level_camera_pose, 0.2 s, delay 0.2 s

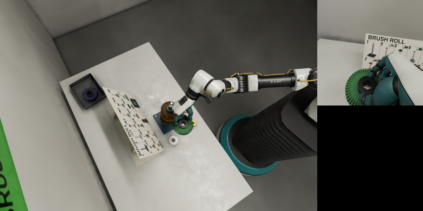R 136 849 247, 16 86 -48, -95 0 -32, 23, tips 15 20 125, 15 72 125, 6 45 63, -10 43 56, -22 42 51. Base. Camera 1145, 2 93 37, 100 -2 0
R534712312516586452405500468023t500500500i500500500m500500500r500500500l500500500 B500500500

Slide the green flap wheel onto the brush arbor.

R524699330516587453405500468008t502520496i502480495r499500500
